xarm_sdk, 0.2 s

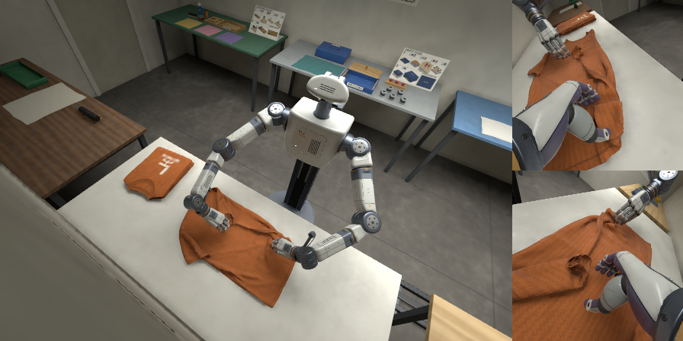R 605 -215 45, -12 -3 -99, -19 98 -1, 64, tips 15 7 124, 21 86 126, 4 86 125, -13 87 121, -28 89 109. L 523 140 45, -32 -2 -95, -7 100 0, 64, tips 15 -8 124, 21 -86 125, 4 -86 125, -12 -87 122, -28 -89 109. Base. Camera 1016 186 1183, -56 -29 -77, -54 84 7
right.set_servo_cartesian([605.0, -215.3, 45.2, -179.5, -7.3, -169.1])
right.set_gripper_position(570)
right.move_thumb(15.2, 6.8, 124.1)
right.move_index(21.1, 86.1, 125.5)
right.move_middle(4.4, 86.2, 125.3)
right.move_ring(-12.7, 87.1, 121.4)
right.move_little(-27.5, 89.1, 108.9)
left.set_servo_cartesian([523.2, 140.0, 45.4, 179.7, -18.6, -176.1])
left.set_gripper_position(565)
left.move_thumb(15.3, -7.6, 124.1)
left.move_index(21.1, -86.5, 125.3)
left.move_middle(4.1, -86.3, 125.4)
left.move_ring(-12.2, -87.0, 121.8)
left.move_little(-27.6, -88.6, 109.4)
base.move(0.0, 0.0, 0.0)

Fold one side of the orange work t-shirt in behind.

right.set_servo_cartesian([610.4, -219.0, 61.7, -179.5, -4.1, -174.1])
right.set_gripper_position(569)
right.move_thumb(15.0, 6.0, 123.7)
right.move_index(21.0, 86.0, 125.6)
right.move_middle(4.2, 85.6, 125.4)
right.move_ring(-12.4, 86.9, 121.7)
right.move_little(-27.8, 89.9, 109.2)
left.set_servo_cartesian([532.3, 146.1, 61.4, 179.5, -10.5, -173.5])
left.set_gripper_position(569)
left.move_thumb(14.8, -7.4, 124.1)
left.move_index(21.0, -86.5, 125.3)
left.move_middle(4.3, -86.1, 124.7)
left.move_ring(-12.5, -87.3, 121.5)
left.move_little(-27.6, -88.8, 109.6)
base.move(-0.1, 0.0, 0.0)
